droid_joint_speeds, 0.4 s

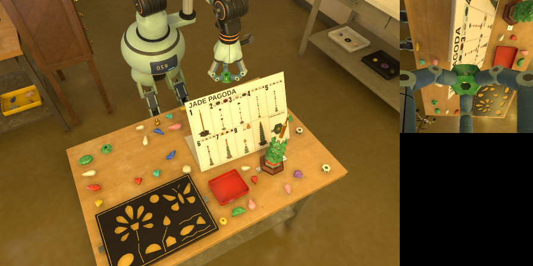R joints -6 26 72 -1 74 31, 552 59 362, 2 0 -100, 91 -41 1, 27, tips 0 -23 132, 19 10 132, -19 10 132. Torso joints 270. Base. Camera 1189 -344 1029, -55 26 -79, 44 90 -2

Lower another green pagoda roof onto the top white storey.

[0.01, -0.03, 0.04, 0.01, -0.02, -0.01, 0.91, 0.000, 0.000, 0.000, 0.000, 0.000, 0.000, 0.000, 0.000, 0.000, 0.000, 0.158, 0.119, 0.009]
